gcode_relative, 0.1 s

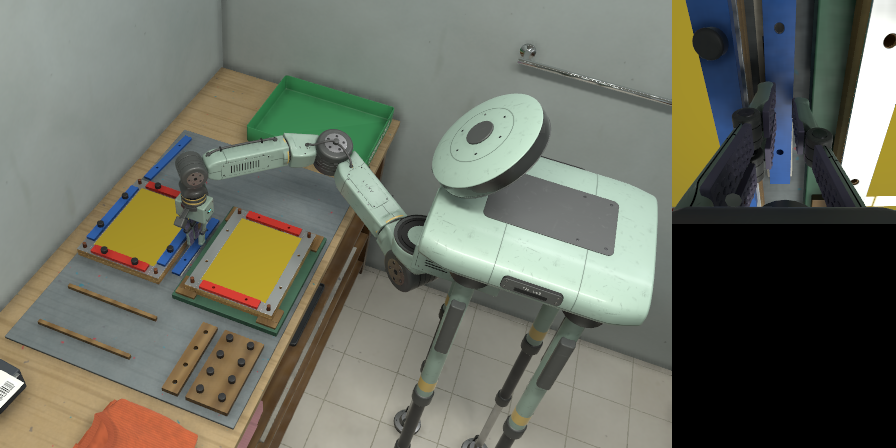R 803 33 49, 0 0 -100, -100 2 0, 13. Base. Camera 139 1130 1457, 18 -67 -72, -93 -35 10

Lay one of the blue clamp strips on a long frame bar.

G91 G1 X0.1 Y0.1 Z-4.5 A0.2 B-0.1 C0.0 S12.2
